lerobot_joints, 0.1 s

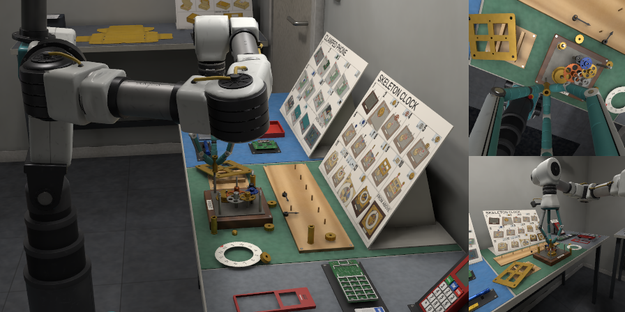R joints 98 39 -81 122 -85 98 3, 389 -75 113, 1 -1 -100, -17 -98 1, 9, tips 0 -12 199, 10 5 199, -8 4 200. Torso joints 260. Camera 180 -1413 683, 17 91 -38, 98 -19 -1
{"j1.pos": 97.7, "j2.pos": 39.5, "j3.pos": -80.9, "j4.pos": 121.8, "j5.pos": -85.1, "j6.pos": 98.5, "j7.pos": 2.6, "grip.pos": 5, "thumb_x.pos": 0.0, "thumb_y.pos": -12.1, "thumb_z.pos": 199.1, "index_x.pos": 10.0, "index_y.pos": 5.4, "index_z.pos": 199.3, "middle_x.pos": -7.8, "middle_y.pos": 4.2, "middle_z.pos": 199.7, "t1.pos": 259.8}

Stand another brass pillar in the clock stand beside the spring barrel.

{"j1.pos": 97.1, "j2.pos": 39.3, "j3.pos": -81.3, "j4.pos": 121.8, "j5.pos": -85.9, "j6.pos": 98.1, "j7.pos": 2.7, "grip.pos": 0, "thumb_x.pos": 0.0, "thumb_y.pos": -8.8, "thumb_z.pos": 198.1, "index_x.pos": 4.0, "index_y.pos": 1.4, "index_z.pos": 197.3, "middle_x.pos": -3.3, "middle_y.pos": 2.2, "middle_z.pos": 198.3, "t1.pos": 259.8}
